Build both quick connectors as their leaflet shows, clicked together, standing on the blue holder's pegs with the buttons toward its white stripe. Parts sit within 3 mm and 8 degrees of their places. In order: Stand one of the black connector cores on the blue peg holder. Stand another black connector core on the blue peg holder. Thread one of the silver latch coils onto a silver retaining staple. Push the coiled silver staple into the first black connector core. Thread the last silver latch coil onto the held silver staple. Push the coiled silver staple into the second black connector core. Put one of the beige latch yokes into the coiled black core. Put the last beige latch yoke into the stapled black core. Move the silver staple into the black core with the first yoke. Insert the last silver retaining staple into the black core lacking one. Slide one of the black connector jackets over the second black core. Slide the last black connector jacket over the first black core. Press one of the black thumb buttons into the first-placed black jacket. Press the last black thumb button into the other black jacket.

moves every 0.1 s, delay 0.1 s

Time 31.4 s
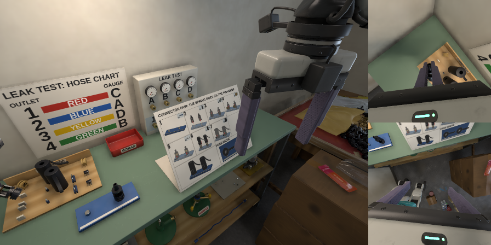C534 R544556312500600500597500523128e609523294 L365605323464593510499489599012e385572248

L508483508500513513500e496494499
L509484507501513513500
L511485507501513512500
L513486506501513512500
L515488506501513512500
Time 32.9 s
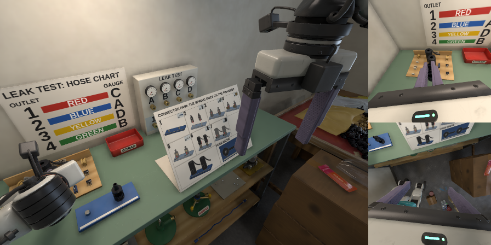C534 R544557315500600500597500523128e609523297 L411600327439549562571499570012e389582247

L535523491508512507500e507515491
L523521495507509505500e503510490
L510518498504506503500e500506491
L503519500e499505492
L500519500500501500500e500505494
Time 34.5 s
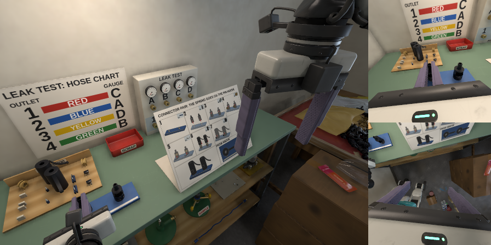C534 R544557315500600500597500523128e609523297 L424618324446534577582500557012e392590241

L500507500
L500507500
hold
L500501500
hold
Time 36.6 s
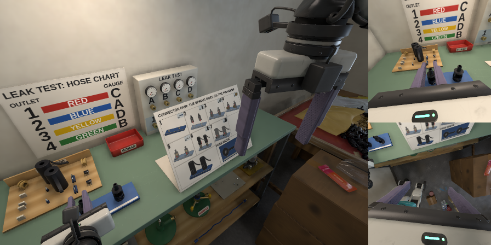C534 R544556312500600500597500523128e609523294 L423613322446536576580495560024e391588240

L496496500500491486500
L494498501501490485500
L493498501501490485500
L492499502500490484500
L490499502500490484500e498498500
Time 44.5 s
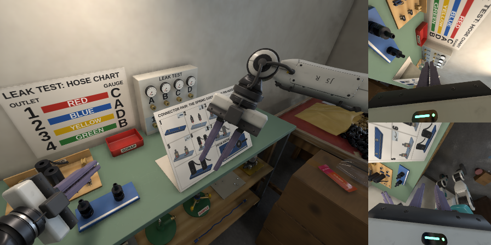C534 R517586327461589478581522445033e604534299 L442591330519523596459414529004e420614203

L533517499510504507500e514500481
L523513499507503504500e506499488
L512507500e502500495
hold
L500500500500500500500
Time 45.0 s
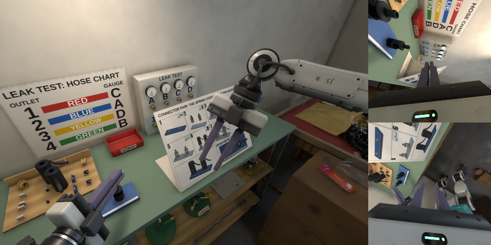C534 R517586327461589478581522445033e604534299 L455597330522511597468407518004e429615195

hold
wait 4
L499500501
hold
hold
hold
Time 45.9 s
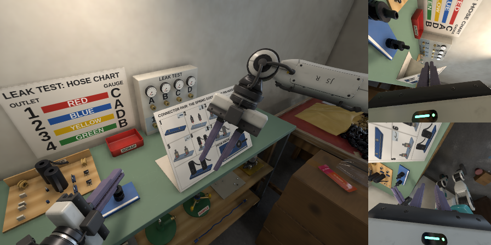C534 R517587330461589478581522446033e605535302 L455598333521511597468407518004e429616197

B500500503
B500500513
B500500526
R499500500 L499500499 B500500540
B500500551
R499500500 B500500560
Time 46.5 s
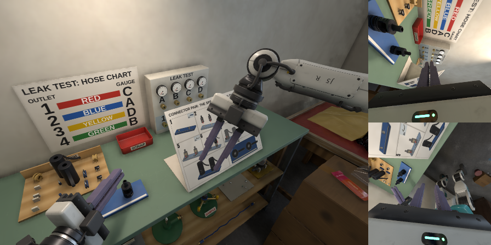C534 R515586328461589477582522447033e603534301 L452597329520511597468407517004e428615193

R499500500 L499500500 B500500567
B500500572
R499500500 B500500573
B500500572
B500500568
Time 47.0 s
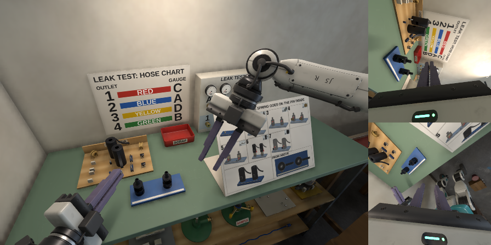C535 R508588335462589475584522450033e595536315 L446599334516511598467407516004e427616195

B500500562
B500500553
R501500500 B500500542
B500500530
L501500500 B500500517
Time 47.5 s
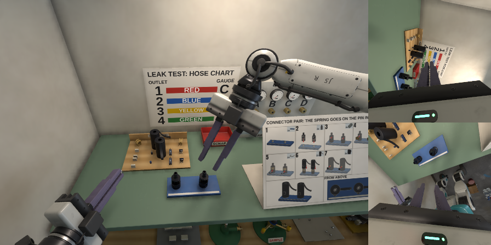C534 R514587328461589477582521446033e602535301 L451598330521511597468407518004e427616194

R502500500 L502500501
hold
hold
hold
hold
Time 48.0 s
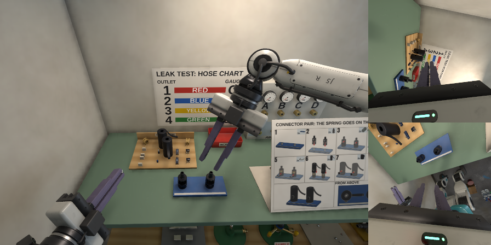C534 R516587328461589478581522445033e603535300 L453598331522511597468407518004e427616195

R494505511498503501500
R488511523497506502500
R483516531496509503500
R480518536495511504500
R478519539494513505500
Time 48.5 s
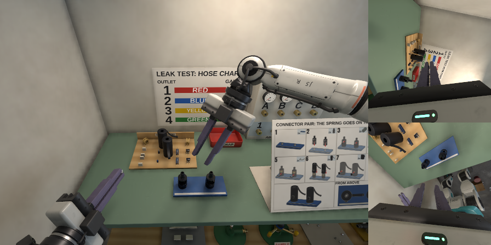C534 R509593340454586477572521434033e595540305 L453598331522511597468407518004e427616195

R478521540494514506500
R478521539494515506500
R479521537493515506500
R481520534493515506500
R483520531494516506500
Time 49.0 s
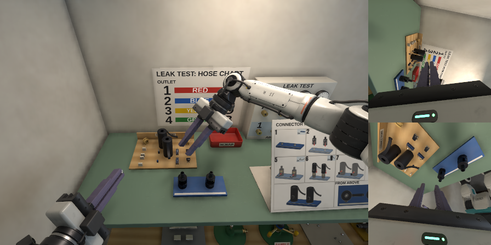C534 R498604361439577480550517415033e578549311 L453598331522511597468407518004e427616195

R485519527494516506500
R487518524493516506500
R489517520493515505500
R490517517493515505500
R493515514493515505500
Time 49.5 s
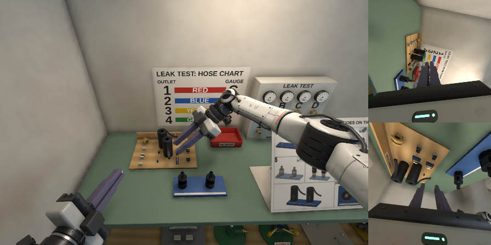C534 R491614373427568489522507403033e567557311 L453598331522511597468407518004e427616195

R495515510494515505500
R497515506495512505500
R498515503497508504500
R499517502499504502500
R500518501
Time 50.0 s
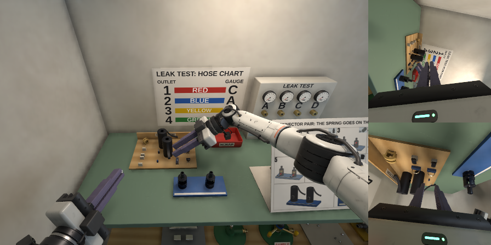C534 R489623376421561498503500400033e569564309 L453598331522511597468407518004e427616195

R500511500
hold
R500500500
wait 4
R502504500499501500500
R504508501499501501500
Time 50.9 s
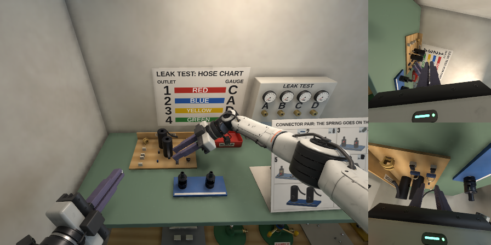C534 R489626376421561498503500400033e567565309 L453598331522511597468407518004e427616195

R503509501
R500508500
R500506500
R500503500
R500501500
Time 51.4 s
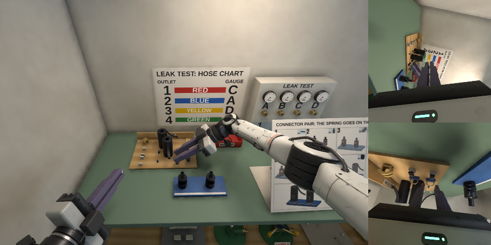C534 R491630376420560498502499400033e564567309 L453598331522511597468407518004e427616195

R500500500501500500493
R500500500
hold
hold
R500500500500500500493
